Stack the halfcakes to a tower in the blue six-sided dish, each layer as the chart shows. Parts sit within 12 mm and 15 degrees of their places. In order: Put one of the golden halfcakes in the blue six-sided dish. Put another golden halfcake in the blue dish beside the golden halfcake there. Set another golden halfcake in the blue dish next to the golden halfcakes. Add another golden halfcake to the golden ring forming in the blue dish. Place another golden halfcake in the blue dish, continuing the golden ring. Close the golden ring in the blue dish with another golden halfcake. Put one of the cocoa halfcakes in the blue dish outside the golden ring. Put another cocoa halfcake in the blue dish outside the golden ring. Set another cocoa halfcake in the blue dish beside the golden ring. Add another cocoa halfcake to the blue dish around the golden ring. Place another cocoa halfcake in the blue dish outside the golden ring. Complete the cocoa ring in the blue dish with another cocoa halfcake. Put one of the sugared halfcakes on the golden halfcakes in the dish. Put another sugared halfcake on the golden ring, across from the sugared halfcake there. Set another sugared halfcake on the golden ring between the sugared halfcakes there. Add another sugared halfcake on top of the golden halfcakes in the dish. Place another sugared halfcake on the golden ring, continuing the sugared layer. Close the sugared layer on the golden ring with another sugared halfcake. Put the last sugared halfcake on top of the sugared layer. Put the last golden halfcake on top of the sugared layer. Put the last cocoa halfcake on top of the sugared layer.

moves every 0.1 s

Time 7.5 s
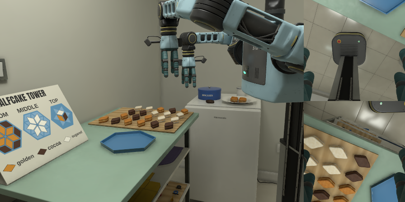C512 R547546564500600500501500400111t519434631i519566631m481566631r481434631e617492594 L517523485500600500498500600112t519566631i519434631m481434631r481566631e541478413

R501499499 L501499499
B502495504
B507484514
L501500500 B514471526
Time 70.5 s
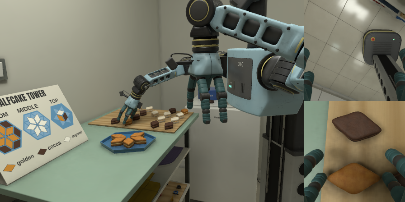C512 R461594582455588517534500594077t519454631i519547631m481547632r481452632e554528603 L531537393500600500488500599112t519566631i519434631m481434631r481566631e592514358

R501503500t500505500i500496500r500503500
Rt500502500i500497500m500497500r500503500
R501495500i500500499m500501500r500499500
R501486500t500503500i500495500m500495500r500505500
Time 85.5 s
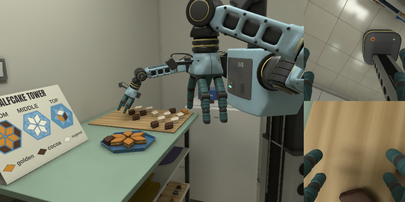C512 R458585606452588507517501599081t519451631i519549631m481549631r481451631e560525606 L531537393500600500488500599112t519566631i519434631m481434631r481566631e592514358

R509505569501506500500
R508505562501505500500
R507506553501504500500
R505506539
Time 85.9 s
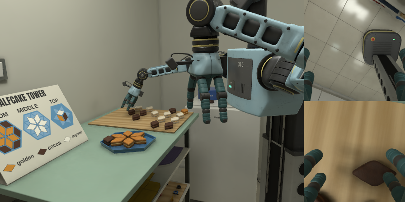C512 R461587627453588510522501598081t519451631i519549631m481549631r481451631e561526607 L531537393500600500488500599112t519566631i519434631m481434631r481566631e592514358

R504505527500502501500
R503503515
hold
hold
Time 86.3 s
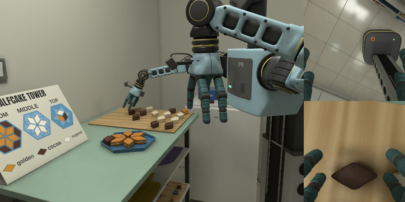C512 R462589634453587511524501597081t519451631i519549631m481549631r481451631e561526607 L531537393500600500488500599112t519566631i519434631m481434631r481566631e592514358

R501499500
hold
hold
R501506499
R501513498501499500500
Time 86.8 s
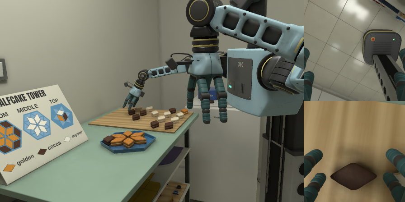C512 R462589634453587511524501597081t519451631i519549631m481549631r481451631e561527607 L531537393500600500488500599112t519566631i519434631m481434631r481566631e592514358

R501516498
R501514499t500505500i500496500m500495500r500505500
R501509499500500500500
R501505499t500505500i500496500r500505500
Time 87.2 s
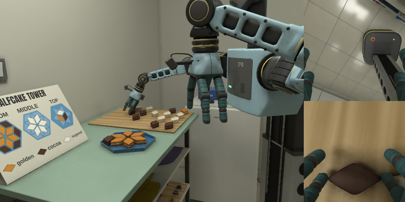C512 R462594634453587511523500597074t519456631i519546631m481546631r481454631e560528606 L531537393500600500488500599112t519566631i519434631m481434631r481566631e592514358

R501502499t500502500i500497500m500497500
R501499499t500503500i500494500m500493500r500507500
R501491499t500503500i500494500
R501483500t500504500i500493500m500491500r500508500
